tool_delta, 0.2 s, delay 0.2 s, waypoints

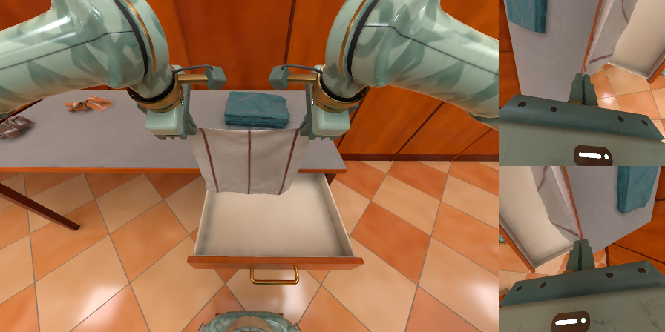R 125 218 310, 0 87 50, 1 -50 87, 3. L -132 219 312, 0 86 51, 1 51 -86, 2. Base. Head 0 48. Camera 1286, 0 74 67, 100 0 0

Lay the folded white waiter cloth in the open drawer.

R500470552500500500503 L500530552500500500498 B500500500
